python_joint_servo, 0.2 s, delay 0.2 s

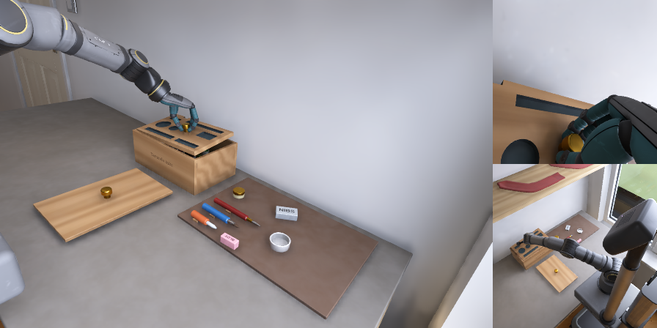R joints -35 62 -24 57 -27 44 83, 667 148 140, 14 -4 -99, 77 -62 13, 10, tips 13 27 104, 19 51 106, 3 49 105. Torso joints 573. Base. Camera 126 -512 472, 70 55 -46, 65 -76 9
arm.servo_j([-0.614, 1.074, -0.414, 0.994, -0.464, 0.773, 1.456])
arm.gripper.move(0.010)
arm.move_thumb(0.013, 0.027, 0.104)
arm.move_index(0.019, 0.051, 0.106)
arm.move_middle(0.003, 0.049, 0.105)
torso.move(0.573)
base.move(0.000, 0.000, 0.000)

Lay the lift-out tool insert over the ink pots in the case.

arm.servo_j([-0.542, 1.113, -0.342, 0.903, -0.405, 0.829, 1.369])
arm.gripper.move(0.000)
arm.move_thumb(0.014, 0.041, 0.099)
arm.move_index(0.018, 0.042, 0.103)
arm.move_middle(0.003, 0.044, 0.104)
